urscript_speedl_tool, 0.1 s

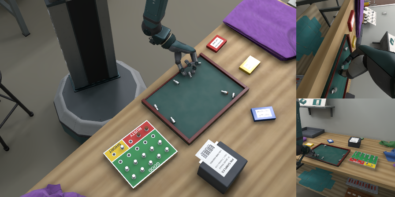R 148 1111 830, 20 69 -69, 96 0 28, 10, tips 15 29 124, 16 64 126, 6 43 74. Camera 1133, -1 84 54, 100 1 0

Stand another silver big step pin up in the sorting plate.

speedl(in_tool([0.022, -0.010, 0.011, -0.31, -0.68, -0.08]), a=5)
rq_move(242)
set_thumb([0.001, 0.047, 0.000])
set_index([0.001, -0.055, 0.000])
set_middle([0.000, 0.000, 0.000])
